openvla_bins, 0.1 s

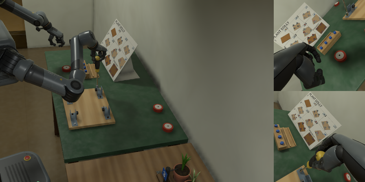R -237 -186 1918, -13 78 61, 63 -41 66, 24, tips 19 27 126, 25 66 126, 6 68 121, -14 43 56. L -543 -307 2196, -9 80 59, -100 -6 -7, 8, tips 17 -29 107, 25 -64 109, 6 -44 75, -13 -40 67. Base. Camera 2022, 9 -81 -58

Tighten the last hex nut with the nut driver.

128 126 127 126 150 144 23 128 128 128 128 128 128 128 128 128 128 128 128 128 128 128 128 128 128 22 128 128 128 128 128 128 128 128 128 128 128 128 128 128 128
